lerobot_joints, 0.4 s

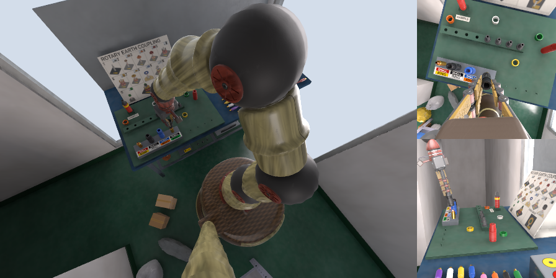R joints -16 -6 32 113 0 28 0, 491 136 1044, 21 6 -98, 28 -96 0, 23. Torso joints 268. Camera 28 164 1737, 36 -20 -91, -48 -88 0
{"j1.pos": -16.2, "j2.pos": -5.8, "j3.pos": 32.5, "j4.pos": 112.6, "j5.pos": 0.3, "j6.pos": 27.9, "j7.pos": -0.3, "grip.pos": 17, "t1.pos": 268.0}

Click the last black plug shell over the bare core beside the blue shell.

{"j1.pos": -16.3, "j2.pos": -5.6, "j3.pos": 32.7, "j4.pos": 112.6, "j5.pos": 0.3, "j6.pos": 27.4, "j7.pos": -0.2, "grip.pos": 10, "t1.pos": 268.0}
